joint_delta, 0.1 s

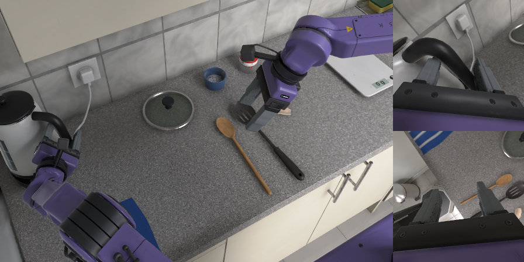R joints 138 35 61 108 112 66 -24, 474 -26 320, 18 40 -90, 91 -42 0, 66. L joints 108 23 1 62 -85 59 164, 767 331 162, 87 -46 -16, -45 -65 -61, 60. Torso joints 842. Camera 31 367 992, 53 -31 -79, -50 -87 0

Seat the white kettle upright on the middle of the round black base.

R505506499509499499503500 L511514494517475538459493
